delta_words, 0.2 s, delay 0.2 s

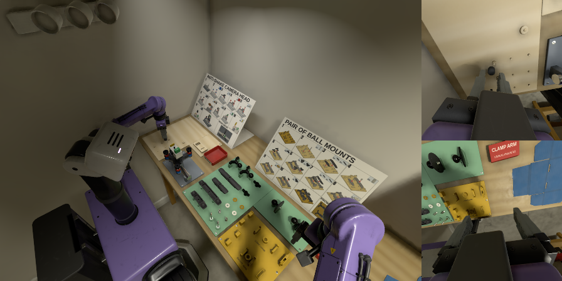R 261 583 152, 0 100 0, 61 0 -79, 94. L -288 763 835, 0 100 0, 22 0 -98, 29. Base. Camera 811, -1 70 71, 100 2 0

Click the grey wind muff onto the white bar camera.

R right 0 L left 1 down 13 tipaway 0 B500500500
